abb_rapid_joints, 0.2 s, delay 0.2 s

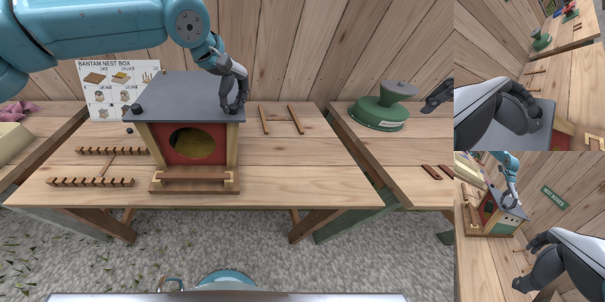R joints 69 114 -41 118 133 -58 -26, 356 -396 369, 21 15 -97, 79 55 26, 65, tips 15 7 124, 23 87 125, 6 87 125. L joints 117 20 -95 91 91 -61 33, 516 -16 301, -2 0 -100, -74 67 2, 35, tips 15 -22 124, 24 -72 125, 6 -72 125. Torso joints 329. Base. Head 0 48. Camera 140 0 533, 67 0 -74, 0 -100 0
T_ROB_R: MoveAbsJ [69.4,113.5,-40.7,117.9,132.6,-58.3,-26.0], vmax, fine, tool0;
T_ROB_R: g_MoveTo 64.6;
T_ROB_R: Set_thumb [15.0,7.0,124.2];
T_ROB_R: Set_index [23.5,86.8,125.4];
T_ROB_R: Set_middle [6.4,86.6,124.9];
T_ROB_L: MoveAbsJ [116.5,20.3,-94.5,91.1,91.2,-60.5,32.7], vmax, fine, tool0;
T_ROB_L: g_MoveTo 34.6;
T_ROB_L: Set_thumb [15.2,-22.3,124.1];
T_ROB_L: Set_index [23.7,-72.0,125.5];
T_ROB_L: Set_middle [6.1,-71.9,125.5];
Set_torso [329.2];
Set_base [0.0,0.0,0.0];
Set_head [0.0,48.0];

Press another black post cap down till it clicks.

T_ROB_R: MoveAbsJ [69.4,113.5,-40.7,118.0,132.6,-58.2,-26.0], vmax, fine, tool0;
T_ROB_R: g_MoveTo 64.4;
T_ROB_R: Set_thumb [14.9,6.6,124.2];
T_ROB_R: Set_index [23.4,87.0,125.4];
T_ROB_R: Set_middle [6.5,86.4,124.9];
T_ROB_L: MoveAbsJ [116.2,20.3,-94.7,91.3,90.8,-60.3,33.0], vmax, fine, tool0;
T_ROB_L: g_MoveTo 28.9;
T_ROB_L: Set_thumb [15.1,-26.5,124.1];
T_ROB_L: Set_index [23.7,-67.0,125.5];
T_ROB_L: Set_middle [6.1,-66.9,125.5];
